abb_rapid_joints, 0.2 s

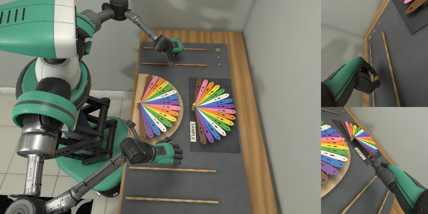R joints 39 86 -19 127 79 -64 21, 470 -281 925, -2 0 -100, 94 34 -1, 0, tips 65 96 80, 23 80 105, 4 84 111, -14 79 106, -32 69 91. L joints 80 61 -75 115 35 -103 62, 512 335 847, -19 42 -89, -91 -41 0, 4, tips 16 -33 124, 16 -59 125, 7 -44 71, -10 -41 62, -21 -40 57. Torso joints 177. Base. Camera 478 -575 1768, -2 52 -85, 100 3 -1
T_ROB_R: MoveAbsJ [39.2,85.7,-19.3,127.3,79.3,-64.4,21.3], vmax, fine, tool0;
T_ROB_R: g_MoveTo 0.0;
T_ROB_R: Set_thumb [64.6,95.6,79.7];
T_ROB_R: Set_index [23.1,80.3,104.8];
T_ROB_R: Set_middle [4.3,83.9,111.5];
T_ROB_R: Set_ring [-13.6,78.8,106.2];
T_ROB_R: Set_little [-31.5,68.8,91.2];
T_ROB_L: MoveAbsJ [79.6,61.5,-74.8,115.4,34.8,-103.0,62.0], vmax, fine, tool0;
T_ROB_L: g_MoveTo 3.8;
T_ROB_L: Set_thumb [16.2,-32.6,123.8];
T_ROB_L: Set_index [15.9,-59.0,125.4];
T_ROB_L: Set_middle [6.5,-43.7,70.6];
T_ROB_L: Set_ring [-9.8,-40.9,62.4];
T_ROB_L: Set_little [-21.4,-40.1,56.8];
Set_torso [176.8];
Set_base [0.0,0.0,0.0];

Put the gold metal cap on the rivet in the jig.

T_ROB_R: MoveAbsJ [39.2,85.7,-19.3,127.3,79.3,-64.3,21.4], vmax, fine, tool0;
T_ROB_R: Set_thumb [64.7,95.6,79.9];
T_ROB_R: Set_index [23.1,80.2,104.7];
T_ROB_R: Set_middle [4.3,83.8,111.4];
T_ROB_R: Set_ring [-13.4,79.1,106.2];
T_ROB_R: Set_little [-31.8,68.9,91.3];
T_ROB_L: MoveAbsJ [78.0,68.2,-72.5,119.7,37.6,-92.7,59.5], vmax, fine, tool0;
T_ROB_L: g_MoveTo 0.2;
T_ROB_L: Set_thumb [17.0,-35.0,123.0];
T_ROB_L: Set_index [16.6,-56.3,124.8];
T_ROB_L: Set_middle [6.5,-43.7,70.2];
T_ROB_L: Set_ring [-9.9,-41.2,62.0];
T_ROB_L: Set_little [-20.9,-39.6,57.3];
Set_base [0.0,-0.1,0.0];
